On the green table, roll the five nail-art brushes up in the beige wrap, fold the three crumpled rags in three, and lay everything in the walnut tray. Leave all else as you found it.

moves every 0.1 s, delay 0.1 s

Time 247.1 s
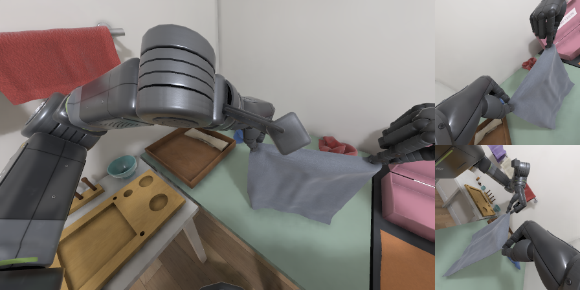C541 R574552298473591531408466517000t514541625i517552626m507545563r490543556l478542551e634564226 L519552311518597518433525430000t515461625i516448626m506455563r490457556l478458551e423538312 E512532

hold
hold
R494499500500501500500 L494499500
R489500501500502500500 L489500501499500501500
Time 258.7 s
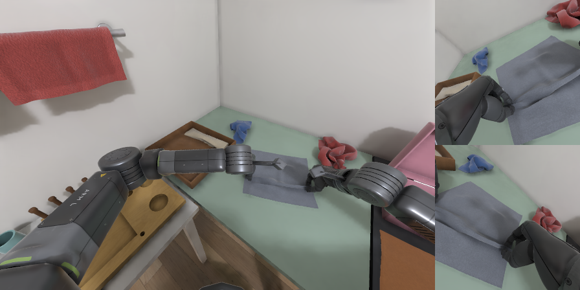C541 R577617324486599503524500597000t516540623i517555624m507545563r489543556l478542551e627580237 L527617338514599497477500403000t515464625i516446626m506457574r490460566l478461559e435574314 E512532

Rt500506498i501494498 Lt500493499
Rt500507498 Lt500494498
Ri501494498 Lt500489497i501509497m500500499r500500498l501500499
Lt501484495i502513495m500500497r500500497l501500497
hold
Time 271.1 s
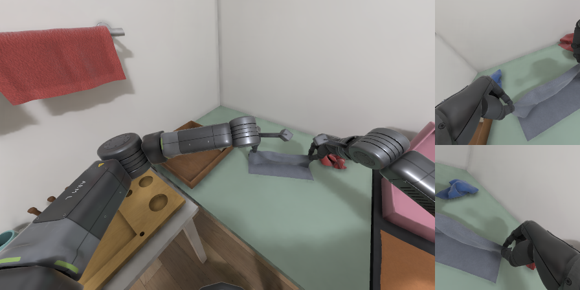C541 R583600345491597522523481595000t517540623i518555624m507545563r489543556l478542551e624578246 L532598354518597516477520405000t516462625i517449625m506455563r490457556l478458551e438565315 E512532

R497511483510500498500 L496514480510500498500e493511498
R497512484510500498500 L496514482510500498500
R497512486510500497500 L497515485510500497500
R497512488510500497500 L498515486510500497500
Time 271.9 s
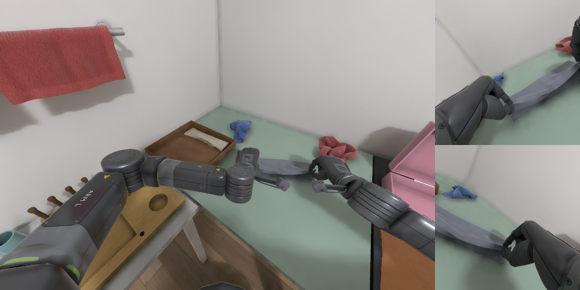C541 R582610335497588548521454586000t517541623i518555624m507545563r489543556l478542551e628585228 L531609343524588541479546414000t516462625i517449625m506455563r490457556l478458551e435577313 E512532

R499507496506500498500 L499509495
L499503498503500499500
hold
hold
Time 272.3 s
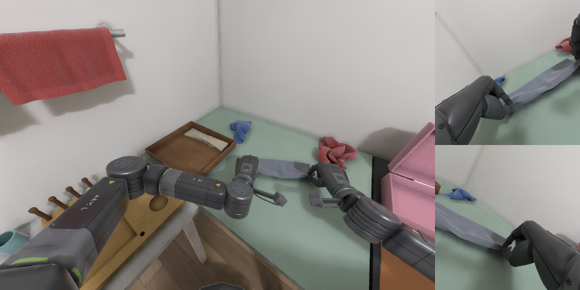C541 R582614334499583555520446582000t517541623i518555624m507545563r489543556l478542551e628587225 L531614342526583549480554418000t516462625i517449625m506455563r490457556l478458551e435581312 E512532

hold
R499498499
Rt501514494i501486494r500500501 L499498499t502478491i504520491m500500501r500500501l500501501
R498498498t499502498i499497498m499499504r500499504l501499503 L499498498t500492496i501505497m500501505r500500503l501502503
R498497496t499489501i498510501m499500506r501498508l501497505 L498497497t500508499i499488500m500500506r500504506l501502506
R498497495t499484501i498515501m500499505r500499506l500498504 L498497495t499514500i498482500m500502508r500504506l501502507
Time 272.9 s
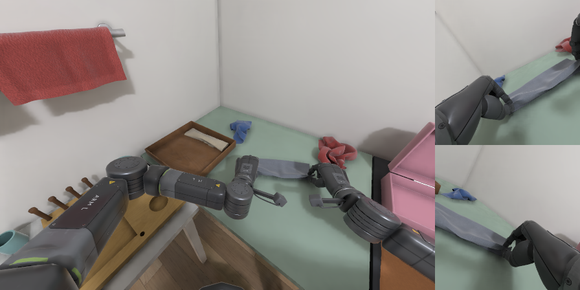C541 R582613333499583555520446582000t516540623i517555624m506544565r490542558l478541553e628587224 L531613342526583549480554418000t516461624i516448625m506456566r490457558l478459553e435581311 E512532

R498496494t499484502i498516502m500499507 L497496494t499517500i498481499m500501507r500502506
R497496493t500491501i499508501r500500502l500500502 L497496493t500510500i499490500m500501504r500500504
R497496492t500497500i500502500r500500502 L497496492t500503500m500500502r500500502l500500501
R497496491i500499500m500500502r500500502 L497497490m500499501r500499501e500498501
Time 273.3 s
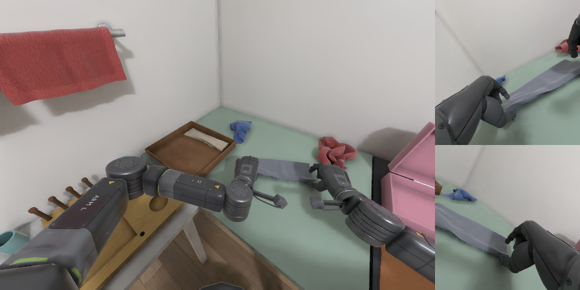C541 R582613331499583555520446582018t515524624i515570626m506543572r490541563l478539556e628586223 L530612340526583549480554418018t515476624i515430625m506457573r490460565l479461559e435581311 E512532

R497494490499500500500r500500502l501500502 L497495490498500500500i500501500
R497492490495500501500 L497493491495500501500
R497488493492500502500r500499501 L498488493492500502500
R498483496490500502500l500500501 L498483496490500503500
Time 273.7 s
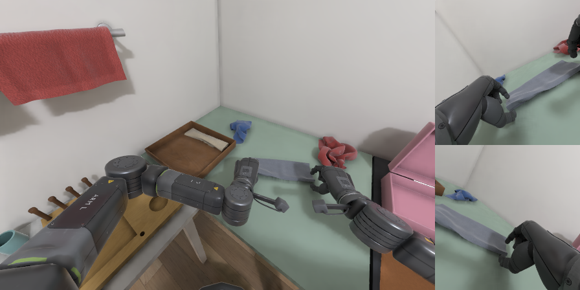C541 R581611328499585553521448583017t515524624i515570626m506543574r490541566l479539559e629584222 L529611336526584547480552417018t515476624i515430625m507456574r490460566l478461559e434580312 E512532

R500479501489500503500 L499479500489500503500
R501478506488500503500 L500479506488500503500
R501483507490500502500 L501484507490500502500e502484505
hold
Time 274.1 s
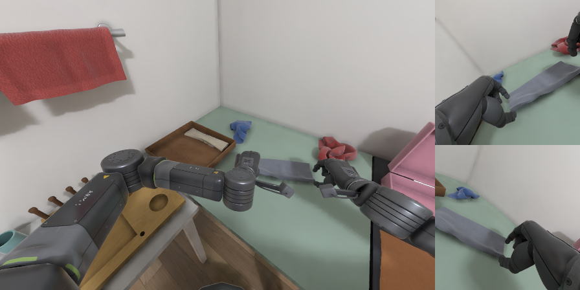C541 R581604327495591540522461590017t515524624i515570626m506543574r490540566l478539560e630579227 L529605336522591534478539410018t515476624i515430625m507456574r490459566l478461559e435575313 E512532

L500496500
R499498499
hold
hold
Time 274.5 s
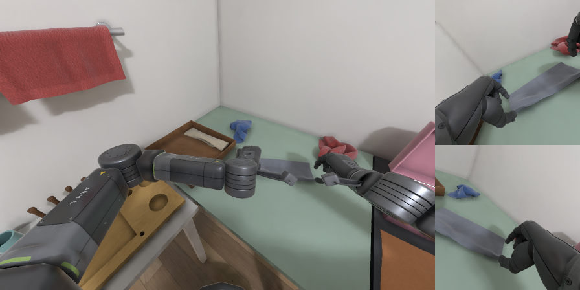C541 R581602328495593536522466591017t515524624i515570626m506543574r490540566l478539560e630578229 L529602336521593530478534409018t515476624i515430625m507456574r490459566l478461559e435572314 E512532

hold
R501496500500493498500t500498501i500502500 L497497502501506503500t500502500i500498500
R503494501500487495500 L495494503502512505500
R505492502499483493500t500498500 L493492505503515507500
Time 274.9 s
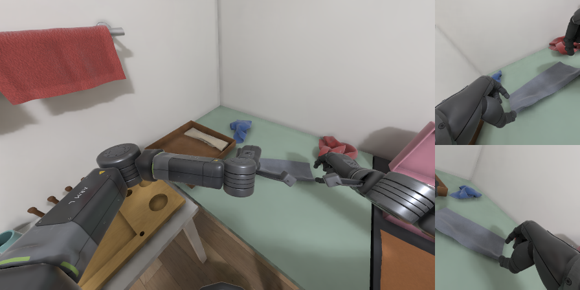C541 R582601328495593535514466593020t515522625i515571626m506543574r490540566l478539560e631576227 L529601337520593529470534411020t515477624i515429625m507456574r490459566l478461559e433570314 E512532

R503492503499483493500 L494492505504516506500
R503492505500483493500 L496493506504515507500
R503494506500483493500 L497494507503515507500
R503495507500483493500 L499495508503515507500e489485500
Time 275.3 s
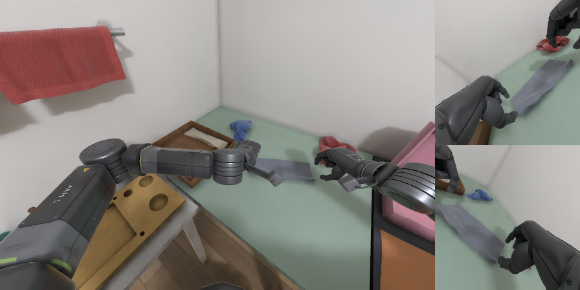C541 R583599330496594534492466594021t515522624i515572626m506543574r490540566l478539560e632573226 L527599339518594530452535420021t515478624i515428625m507456574r490459566l478461559e428567314 E512532

R502497508500483493500 L500496509503515506500
R500499508500483493500 L501498509503516506500
R499500508499483493500 L502500508503516506500
R498501508499483493500e498496511 L503502507503515507500
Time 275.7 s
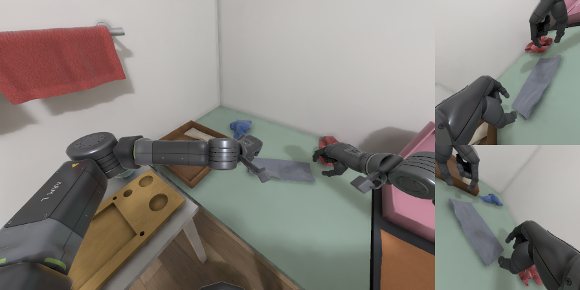C541 R584599334497595532465469588021t515522624i515572626m506543574r490540566l478539560e632571229 L528599343515594530431532435021t515478624i515428625m507456574r490459566l478461559e424561313 E512532

R498502508500482493500 L505502506503515507500
R498503507500482493500 L505502506503515507500
R498504506500483493500 L505504505503515506500
R497505506500483492500 L505504505503515506500
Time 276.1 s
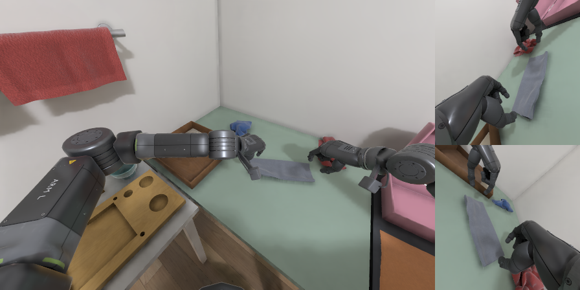C541 R584601337498595531443474578021t515522624i515572626m506543574r490540566l478539560e631571234 L530601346512594531416527452021t515478625i515428625m507456574r490459566l478461559e425558314 E512532

R496505506500483492500 L505505504503516507500
R496505505500483493500 L504506504503516507500
R497505504499483493500 L505505503503515507500
R496506504499483493500 L505506503503515507500e510488502
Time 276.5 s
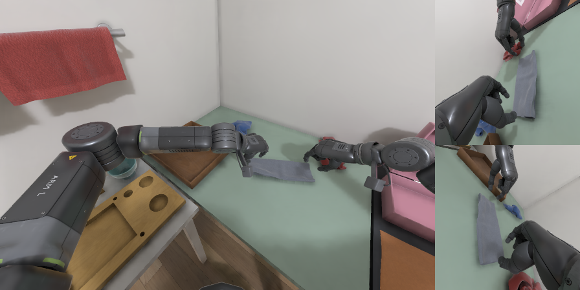C541 R583603339500595530424481562021t515522624i515572626m506543574r490540566l478539560e628573239 L532603348510594532406519472021t515478624i515428625m507456574r490459566l478461559e427554315 E512532

R496506505500483492500 L505505502503515507500
R496506504500483493500 L504506503503516506500
R496506504500483493500 L504506502503515506500
R496506503499483493500 L504507502503515506500
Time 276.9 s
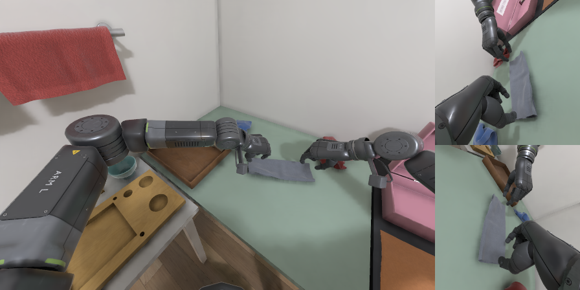C541 R582606341502595530412488545021t515522624i515572626m506543574r490540566l478539560e626574244 L534605349509594534401513490021t515478625i515428625m507456574r490459566l478461559e430551315 E512532

R496506503499483492500 L504507500503515507500
R497506503499483493500 L504508500503516507500
R496507502500484493500 L503508500503515506500
R496507502500490495500 L503508501502510504500
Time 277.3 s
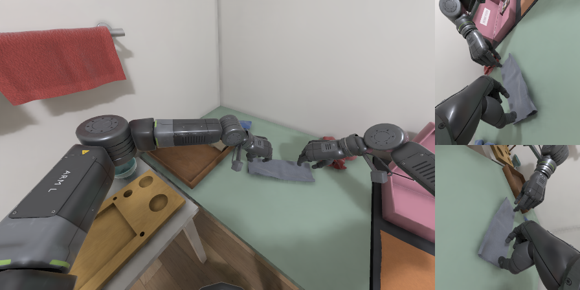C541 R581609342504595530403497523021t515522624i515572626m506543574r490540566l478539560e623574251 L536609350507593536401503511021t515478625i515428625m507456574r490459566l478461559e435552316 E512532

R496506502500496498500 L502506501
R497503501 L502503499
R498501499500500500500 L500501499
hold
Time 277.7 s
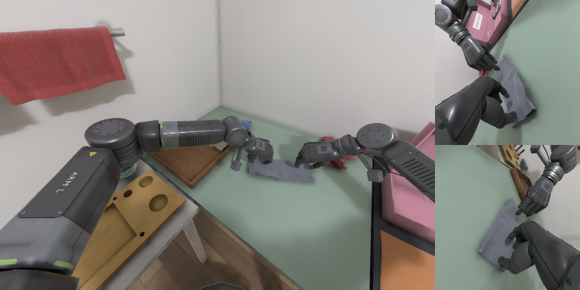C541 R580611343505595530401500517021t515522624i515572626m506543574r490540566l478539560e621575254 L537611350507593536401500517021t515478625i515428625m507456574r490459566l478461559e437554316 E512532

hold
hold
R499506500e500500501 L499506499e502501500
R498513500 L498512499
R498513499 L498513499
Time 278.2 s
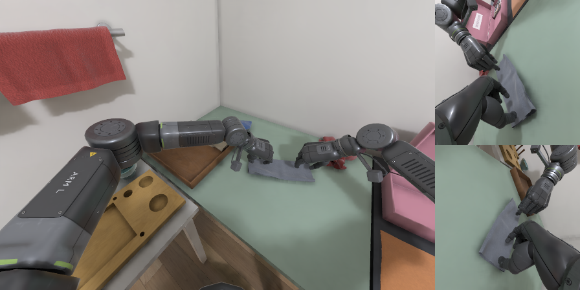C541 R580612343505595530401500517021t515522624i515572626m506543574r490540566l478539560e621575254 L537612350507593536401500517021t515478624i515428625m507456574r490459566l478461559e437554316 E512532

R499507499 L498507499
R499502499 L499502499501500500500
R499501499 L499501499
L499501499
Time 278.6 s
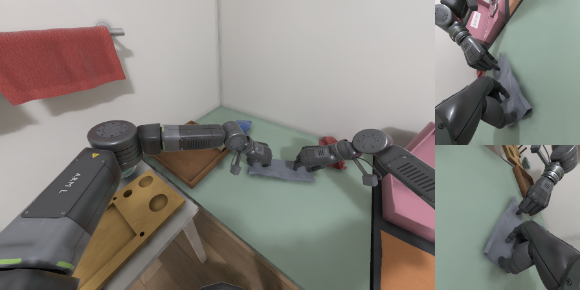C541 R580616343505595530401500517021t515522624i515572626m506543574r490540566l478539560e621576253 L537616350507593537401500517021t515478624i515428625m507456574r490459566l478461559e438555316 E512532

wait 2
Lt501500500
Rt501500501i499500500
Rt501505501i500494500 Lt501494500i500505500
R498500500 L500500499t500495500
